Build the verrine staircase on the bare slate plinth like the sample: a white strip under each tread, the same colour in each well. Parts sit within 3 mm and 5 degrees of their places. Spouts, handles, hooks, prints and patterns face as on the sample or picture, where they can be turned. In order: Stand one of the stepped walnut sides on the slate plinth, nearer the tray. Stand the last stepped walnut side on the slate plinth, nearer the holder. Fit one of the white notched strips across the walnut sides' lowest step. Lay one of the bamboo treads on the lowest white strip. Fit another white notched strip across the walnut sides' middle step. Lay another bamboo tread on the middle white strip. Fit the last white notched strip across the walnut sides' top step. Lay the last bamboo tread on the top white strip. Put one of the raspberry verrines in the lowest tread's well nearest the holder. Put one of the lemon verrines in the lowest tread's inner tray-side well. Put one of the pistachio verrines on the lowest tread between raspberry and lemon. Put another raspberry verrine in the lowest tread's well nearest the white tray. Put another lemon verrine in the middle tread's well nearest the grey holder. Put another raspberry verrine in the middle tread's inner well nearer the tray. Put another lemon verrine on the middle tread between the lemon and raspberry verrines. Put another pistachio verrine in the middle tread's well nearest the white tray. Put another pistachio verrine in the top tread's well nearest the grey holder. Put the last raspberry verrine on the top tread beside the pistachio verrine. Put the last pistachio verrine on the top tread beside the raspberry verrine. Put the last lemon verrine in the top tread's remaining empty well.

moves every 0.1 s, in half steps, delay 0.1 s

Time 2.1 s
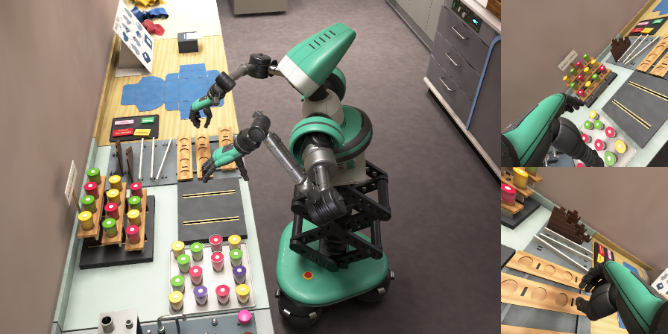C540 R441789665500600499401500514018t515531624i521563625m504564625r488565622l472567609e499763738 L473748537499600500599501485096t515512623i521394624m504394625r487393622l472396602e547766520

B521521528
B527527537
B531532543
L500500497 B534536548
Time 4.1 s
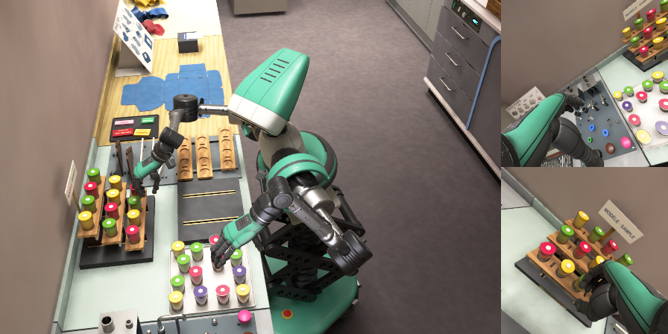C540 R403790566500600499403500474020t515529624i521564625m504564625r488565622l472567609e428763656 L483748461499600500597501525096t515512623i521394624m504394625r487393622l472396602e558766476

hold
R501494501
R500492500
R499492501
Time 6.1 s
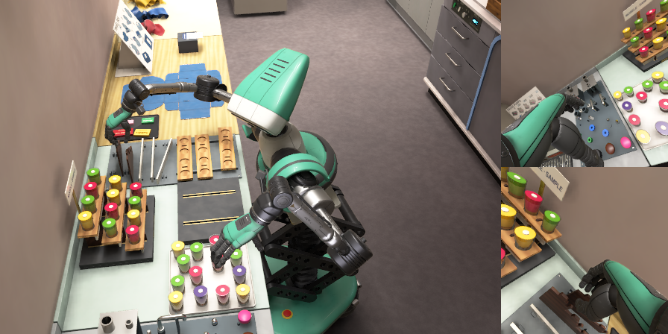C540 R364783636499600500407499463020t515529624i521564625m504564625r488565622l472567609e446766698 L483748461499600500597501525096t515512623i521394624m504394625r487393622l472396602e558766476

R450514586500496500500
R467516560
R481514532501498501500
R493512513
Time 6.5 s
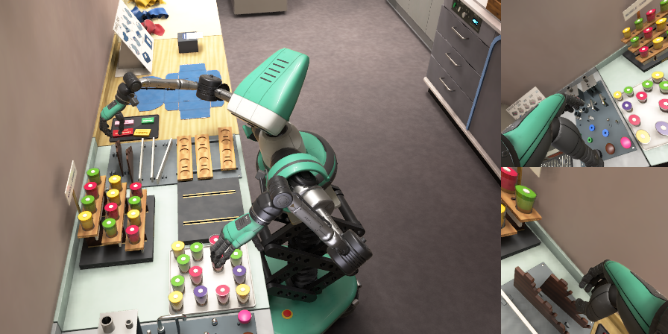C540 R356786649499600500408499461020t515529624i521564625m504564625r488565622l472567609e447767700 L483748461499600500597501525096t515512623i521394624m504394625r487393622l472396602e558766476

R499508504
R500504500
hold
R501500499
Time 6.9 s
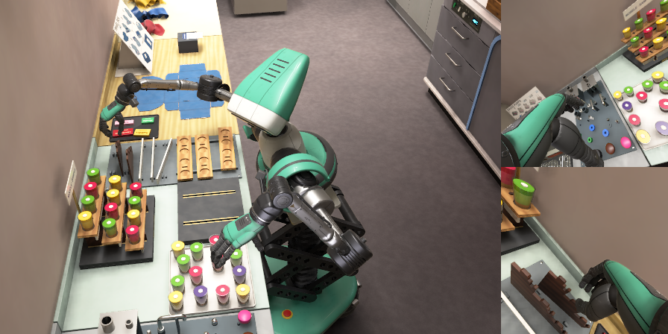C540 R356787650499600500408499460020t515529624i521564625m504564625r488565622l472567609e447767700 L483748461499600500597501525096t515512623i521394624m504394625r487393622l472396602e558766476

hold
hold
hold
R500510497499500499500
R500524494497502500500
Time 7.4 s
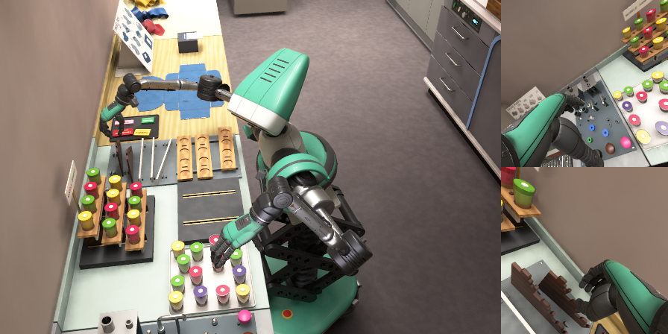C540 R356788649499600500408499460020t515529624i521564625m504564625r488565622l472567609e447768700 L483748461499600500597501525096t515512623i521394624m504394625r487393622l472396602e558766476

R500544494
R500558500
R500564500
R500562500t500502500i500498500m500497500r500497500l500497500
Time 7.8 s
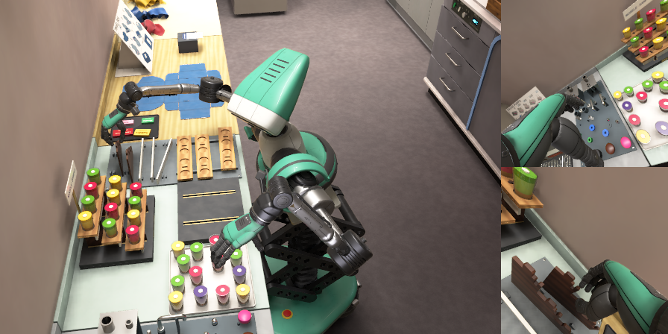C540 R356799649499600499408499461020t515529624i521564625m504564625r488565622l472567609e449771702 L483748461499600500597501525096t515512623i521394624m504394625r487393622l472396602e558766475

R500544500t500504500i500495500m500495500r500495500l500495500
R501524501m500495500r500495500l500495500
Rt500503500i500495500m500495500r500494500l500495500
Rt500503500i500495500m500495500r500494500l500495500
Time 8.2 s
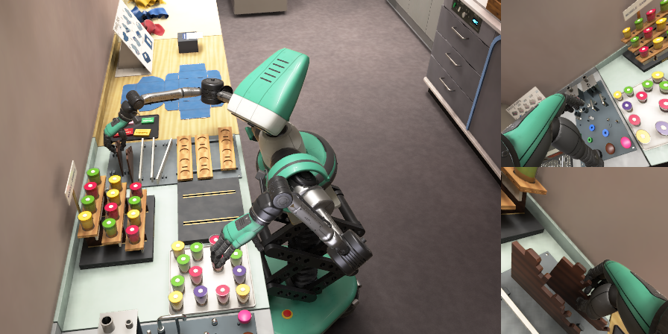C540 R356806649499600499408499461011t515533624i521559625m504559625r488560622l472561609e450773703 L483748461499600500597501525096t515512623i521394624m504394625r487393622l472396602e558766476

R500500500t500503500i500495500m500495500r500494500l500495500
Rt500503500i500495500m500495500r500494500l500494500
Rt500504500i500495500m500495500l500495500
Rt500502499i500498499m500500499r500496500l500495500
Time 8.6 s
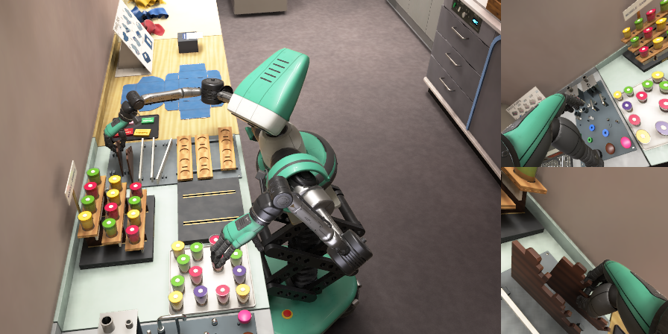C540 R356806649499600499408499461004t515535624i521555626m504553626r487552622l472555609e450773702 L483748461499600500597501525096t515512623i521394624m504394625r487393622l472396602e558766476

Rt501508498i500496498m500499499
Rt502514495i499494497m500498498
R500496500t502515495i499493497
R500478500t501515495i499491497m500496498r501496498l500498500
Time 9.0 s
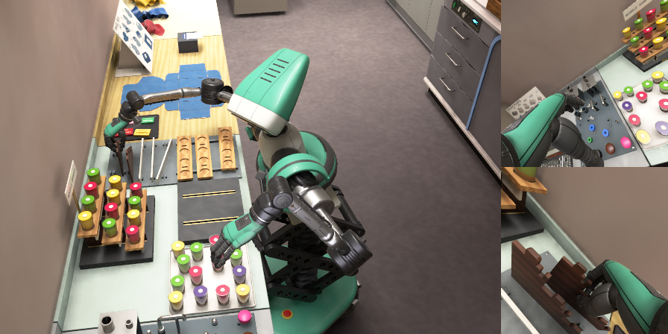C540 R356806649499600499408499461002t515537624i521555625m504553625r487551622l472552609e450773702 L483748461499600500597501525096t515512623i521394624m504394625r487393622l472396602e558766476

R501456499t501514495
R503430497
R504410496500502500500i499489496r500498499
R510398493500504500500r500499499e489468489
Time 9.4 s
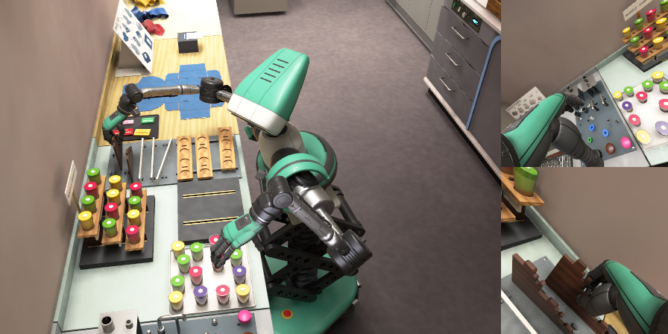C540 R357793648499600499408499462001t515537624i521555626m504552625r488549621l472550609e448769701 L483748461499600500597501525096t515512623i521394624m504394625r487393622l472396602e558766476

R516394487500508500500e485462484
R523398480501512501500
R531406472500516503500
R543420464500520503500
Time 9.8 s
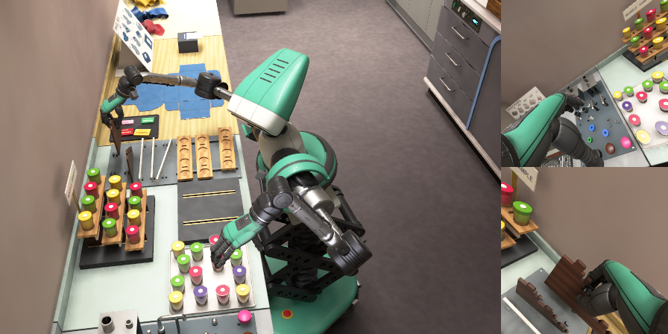C540 R361772644498600499405498470001t515537624i520555626m504552625r488550621l472550609e445762698 L483748461499600500597501525096t515512623i521394624m504394625r487393622l472396602e558766475

R553436454501526504500
R561458446501530504500
R567476440501534504500
R573494434501536504500
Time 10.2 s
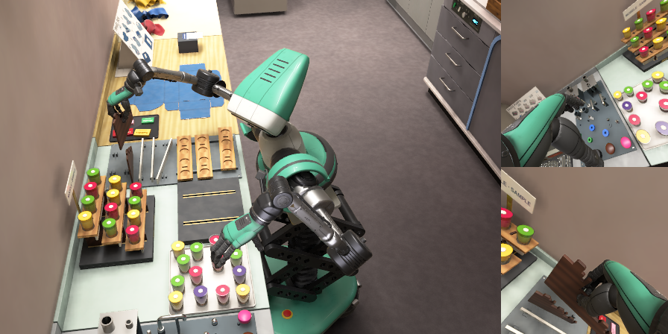C540 R372763635495600500401495487001t515537624i520555626m504552625r488550621l472550609e444759696 L483748461499600500597501525096t515512623i521394624m504394625r487393622l472396602e558766475

R574508433501538504500
R576522432501538504500
R577528430501538504500e478474457
R577532430501538504500t500513495m501497499r500499500e484450455
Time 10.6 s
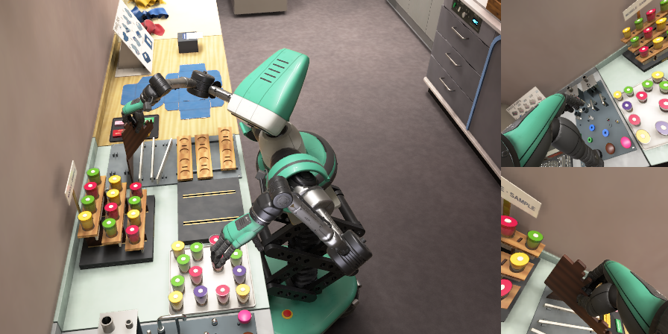C540 R389766619491600503402491518001t515537624i520555626m504552625r488550621l472550609e439755688 L483748461499600500597501525096t515512623i521394624m504394625r487393622l472396602e558766475

R577530430501538504500e484440443
R579530429501538504500e491424431 Le500500500
R577532430501538504500e501408418
R576532432500538506500e511406408
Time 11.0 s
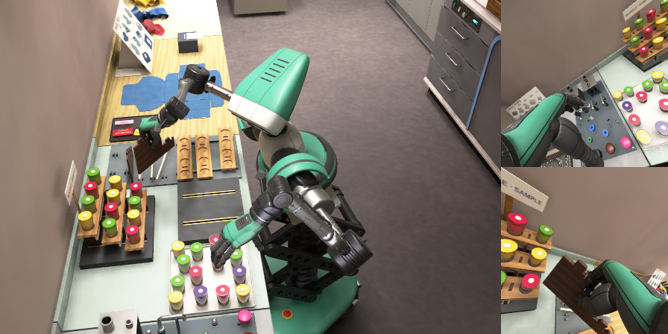C540 R405773604489599508411486544002t515537624i520554626m504553625r487550622l472550609e437739674 L483748461499600500597501525096t515512623i521394624m504394625r487393622l472396602e558766476

R576530432499538504500e517418397
R577530433499538504500e522430389
R577530433500538506500e527446381
R577530430500538506500e531462380
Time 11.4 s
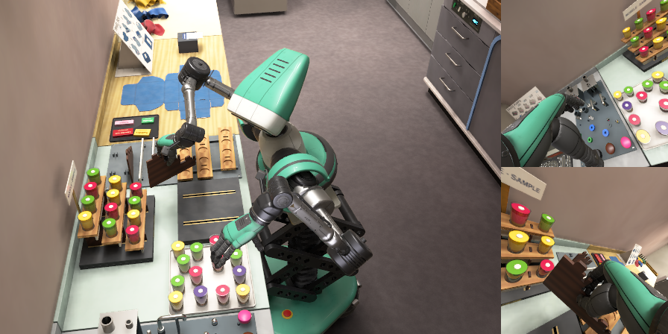C540 R420780590487598512428482567002t515537624i520554626m504553625r487550622l472550609e441724650 L483748461499600500597501525096t515512623i521394624m504394625r487393622l472396602e558765476

R577534430500538503500e537476380
R576534432500538503500e541488384
R577534433500538503500e542500389
R577538433500538506500e545512394
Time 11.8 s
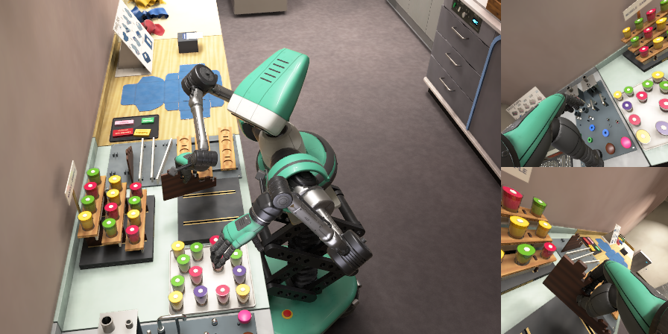C540 R436788575488598516451479585002t515537624i520554626m504553625r487550622l472550609e448721625 L483748461499600500597501525096t515512623i521394624m504394625r487393622l472396602e558765476

R574540436500536506500e545522403
R559538448500528503500e536526425
R541530465499520501500e526520449
R520518483e510514476
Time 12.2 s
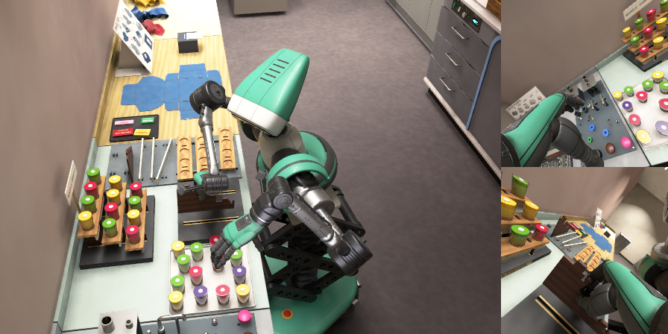C540 R449796564488597520471477593002t515537624i520554626m504553625r487550622l472550609e456726608 L483748461499600500597501525096t515512623i521394624m504394625r487393622l472396602e558766475

R507508496
R500504500499500499500
hold
hold
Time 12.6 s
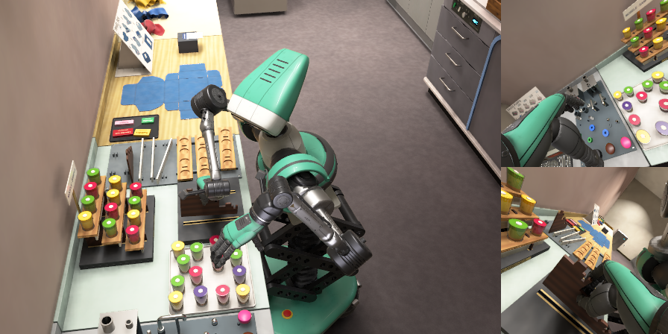C540 R449797563488597519472478594002t515537624i520554626m504553625r487550622l472550609e456727607 L483748461499600500597501525096t515512623i521394624m504394625r487393622l472396602e558766475

hold
R501500501
R503506500
R503510500500502500500
R503510500501502501500e493512496
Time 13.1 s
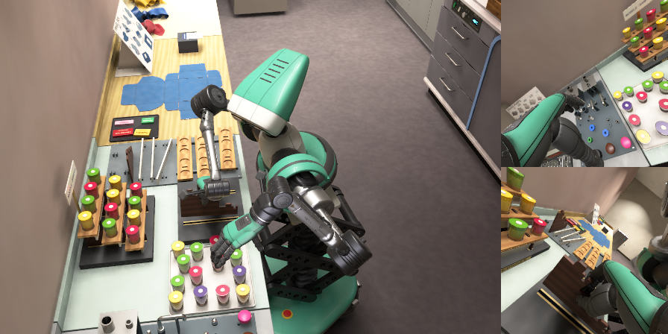C540 R450797563488597519472478594002t515537624i520554626m504553625r487550622l472550609e456727607 L483748461499600500597501525096t515512623i521394624m504394625r487393622l472396602e558766475

R501510501
R503510500500502503500
R501510499t499513496
R501508496
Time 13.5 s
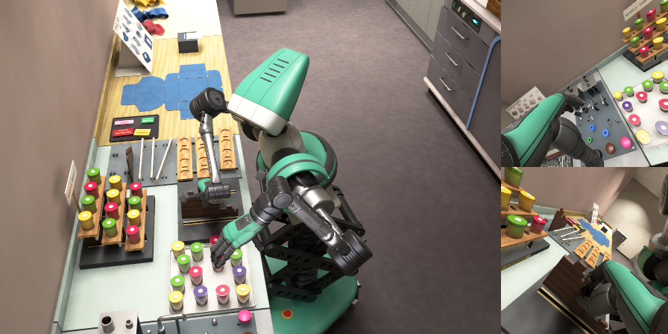C540 R450800563487597520474477594002t515537624i520554626m504553625r487550622l472550609e455729606 L483748461499600500597501525096t515512623i521394624m504394625r487393622l472396602e558766476

R501508493
R502506490
R502502490
R501502493499500499500
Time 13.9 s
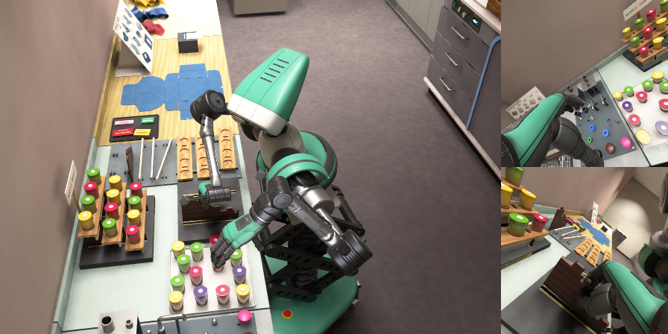C540 R450802562487597520474477594002t514537624i520554626m504553625r487550622l472550609e456731604 L483748461499600500597501525096t515512623i521394624m504394625r487393622l472396602e558766476

R501504501
R501504510496500499500e486502511
R501504510494500500500e480504517
R503506509492498500500e481504515
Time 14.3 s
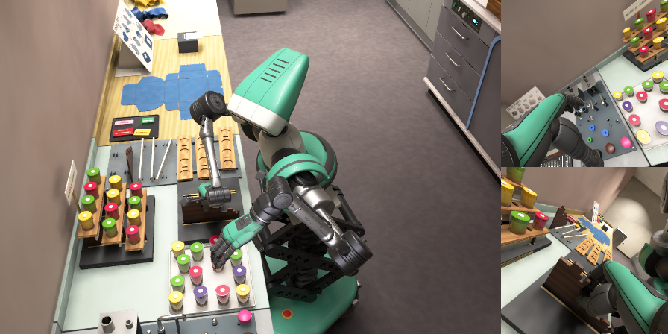C540 R450803562488598518474479594002t514537624i520554626m504552625r487550622l472550609e453731606 L483748461499600500597501525096t515512623i521394624m504394625r487393622l472396602e558765476

R504508507493498499500e483506514
R504508507494500497500e479512515
R501498499501500501500e506498494
Rt499514495i500490496m500498500
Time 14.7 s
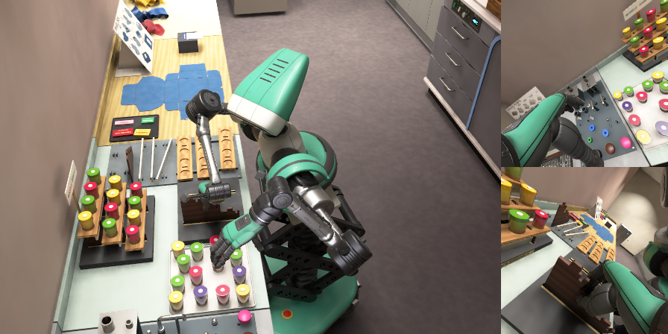C540 R450803563489598513474484595001t515537624i520554626m504552625r487550622l472550609e451732608 L483748461499600500597501525096t515512623i521394624m504394625r487393622l472396602e558766476

hold
hold
L499500501
hold
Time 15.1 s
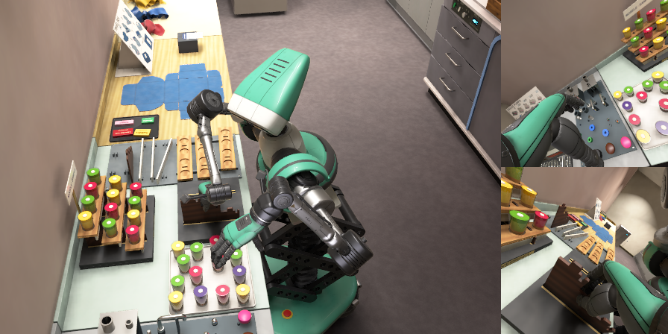C540 R450803562487598515474482595002t515537624i521554626m504553626r487550622l472550609e452731607 L483748461499600500597501525096t515512623i521394624m504394625r487393622l472396602e558765476

R501498501
R501494501e494504503
R501488501e493504504
R501484504500502506500e504492501
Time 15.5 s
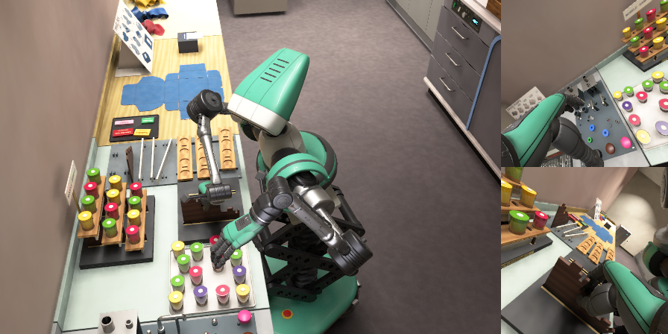C540 R450802563488598515473482595002t515537624i521554626m504553626r487551622l472550609e451732608 L483748461499600500597501525096t515512623i521394624m504394625r487393622l472396602e558765476

R500482508501502510500e511484500
R501482507503502511500e516482499
R501482507501502510500e516482499
R501488504501502507500e511486500
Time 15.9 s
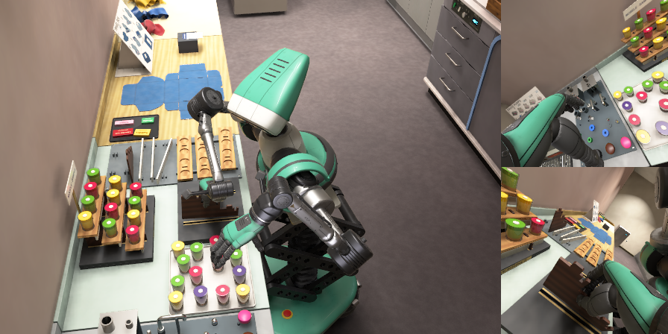C540 R450799564481597516476479595002t514537624i521554626m504553626r487551622l472550609e454728608 L483748461499600500597501525096t515512623i521394624m504394625r487393622l472396602e558766476

R500494503
hold
hold
R500498500t500514495m500497498
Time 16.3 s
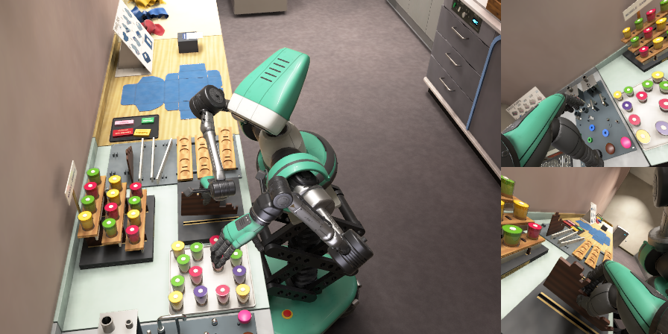C540 R450798564479596517477478595002t514537624i521554626m504553626r487551622l472550609e455728608 L483748461499600500597501525096t515512623i521394624m504394625r487393622l472396602e558765476

hold
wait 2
R501502499
R500506497499502499500
R500508494499502496500
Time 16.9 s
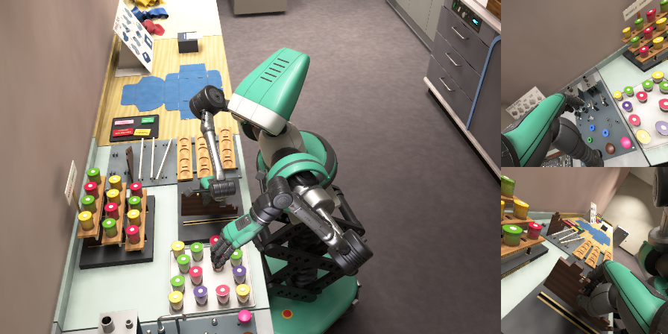C540 R450798564480597517477479595002t515537624i521554626m504553625r487551622l472550609e455728607 L483748461499600500597501525096t515512623i521394624m504394625r487393622l472396602e558765476

R500508494499502496500
R500510494e492516497
R500510494499502499500
R501508493
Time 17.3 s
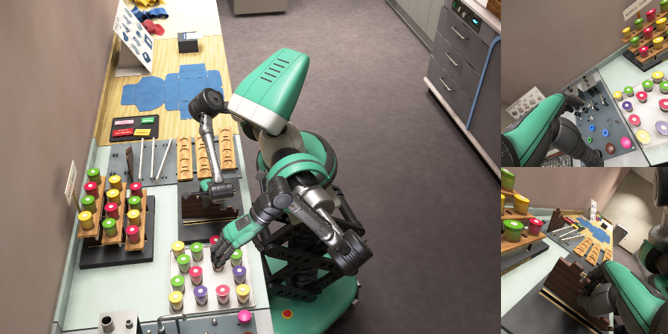C540 R450801563482597516478480596002t515537624i521554626m504553625r487551622l472550609e453731606 L483748461499600500597501525096t515512623i521394624m504394625r487393622l472396602e558766476

R503504492
R503502492
R501502493
R500504500497500500500
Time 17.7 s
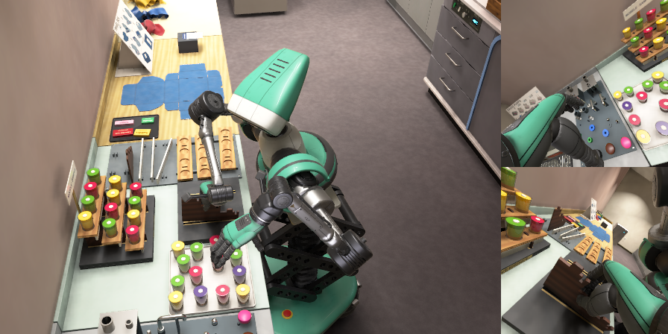C540 R451802561482597516478480596002t514537624i521554626m504553625r487551622l472550609e454732605 L483748461499600500597501525096t515512623i521394624m504394625r487393622l472396602e558766476

R501504507494498500500
R501504510494498500500e486500514
R501504510494500500500e481508513
R501506507494500497500e480510514
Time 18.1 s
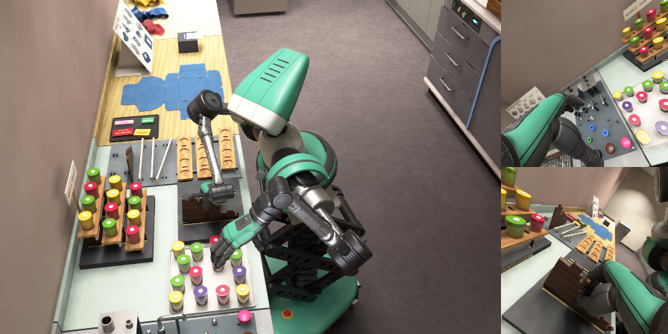C540 R451803562482598512478484596002t515537624i521554626m504553625r487551622l472550609e451732607 L483748461499600500597501525096t515512623i521394624m504394625r487393622l472396602e558765476

R501506507494500497500e480512514
R499506507493500496500e480512514
R496506507494500494500e479514515
R494506506494500491500e476518518
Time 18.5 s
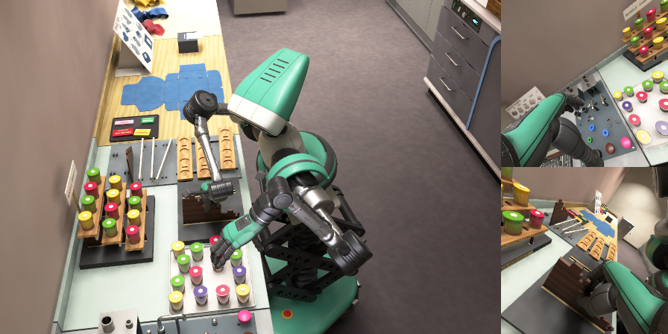C540 R451804563486599508477489597002t515537624i521554626m504553625r487551622l472550609e447735611 L483748461499600500597501525096t515512623i521394624m504394625r487393622l472396602e558766476

R493508504494500491500e476520518
R491510506494500491500e477518520
R493506504496500493500e486510514
Re493506507
